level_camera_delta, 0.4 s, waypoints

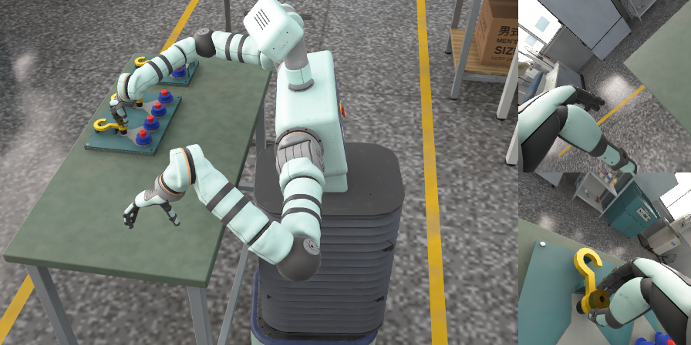R -482 1155 1573, 0 100 0, -67 0 74, 25, tips 9 20 104, 17 58 105, 3 56 105. L -253 935 900, 0 100 0, 100 0 -5, 81, tips 13 10 103, 18 -89 104, 3 -89 105. Base. Camera 2022, -1 66 75, 100 2 0

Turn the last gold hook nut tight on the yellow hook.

R500500500500411500506t502497500i500503500m500503500 L500500500500500500500 B500500499
